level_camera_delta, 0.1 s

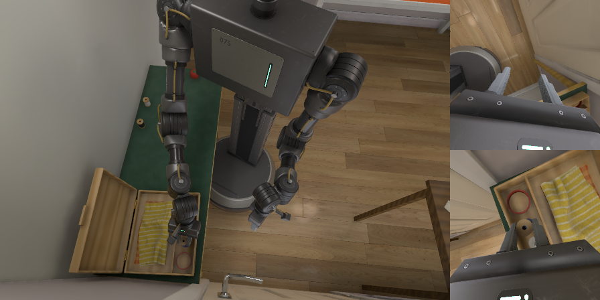R -126 1071 105, -9 90 -42, -98 0 21, 30. L 165 1047 176, 1 98 -22, -63 -16 -76, 60. Base. Camera 1155, 3 91 42, 100 -3 0

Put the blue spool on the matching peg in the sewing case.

R499502501500500500492 L499500500
